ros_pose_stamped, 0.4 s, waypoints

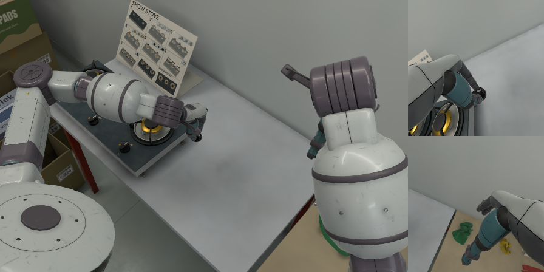R 717 -171 583, 0 1 -100, 100 0 0, 119, tips 21 -14 152, 30 130 154, 6 130 155. L 696 282 170, 4 1 -100, -93 -37 -4, 4, tips 21 -40 153, 24 -74 155, 8 -55 79. Base. Camera 188 -366 1183, 40 48 -78, 77 -63 1
right_pose: {position: {x: 0.7174, y: -0.1713, z: 0.5830}, orientation: {x: -0.707, y: -0.707, z: -0.003, w: 0.001}}
right_gripper: {position: 0.1190}
right_thumb: {thumb_x: 0.0213, thumb_y: -0.0136, thumb_z: 0.1519}
right_index: {index_x: 0.0299, index_y: 0.1296, index_z: 0.1536}
right_middle: {middle_x: 0.0057, middle_y: 0.1303, middle_z: 0.1545}
left_pose: {position: {x: 0.6958, y: 0.2820, z: 0.1700}, orientation: {x: -0.826, y: 0.563, z: -0.013, w: 0.016}}
left_gripper: {position: 0.0041}
left_thumb: {thumb_x: 0.0210, thumb_y: -0.0401, thumb_z: 0.1532}
left_index: {index_x: 0.0238, index_y: -0.0738, index_z: 0.1554}
left_middle: {middle_x: 0.0085, middle_y: -0.0554, middle_z: 0.0785}
base: {forward: 0.0000, left: 0.0000, turn_left: 0.000}

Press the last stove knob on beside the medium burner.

right_pose: {position: {x: 0.7175, y: -0.1714, z: 0.5820}, orientation: {x: -0.707, y: -0.707, z: -0.002, w: 0.001}}
right_thumb: {thumb_x: 0.0212, thumb_y: -0.0135, thumb_z: 0.1519}
right_index: {index_x: 0.0300, index_y: 0.1295, index_z: 0.1536}
right_middle: {middle_x: 0.0057, middle_y: 0.1302, middle_z: 0.1545}
left_pose: {position: {x: 0.6336, y: 0.4204, z: 0.1823}, orientation: {x: -0.915, y: 0.404, z: -0.002, w: 0.018}}
left_gripper: {position: 0.0000}
left_thumb: {thumb_x: 0.0225, thumb_y: -0.0550, thumb_z: 0.1487}
left_index: {index_x: 0.0259, index_y: -0.0586, index_z: 0.1497}
left_middle: {middle_x: 0.0084, middle_y: -0.0554, middle_z: 0.0784}
base: {forward: 0.0001, left: 0.0000, turn_left: 0.000}
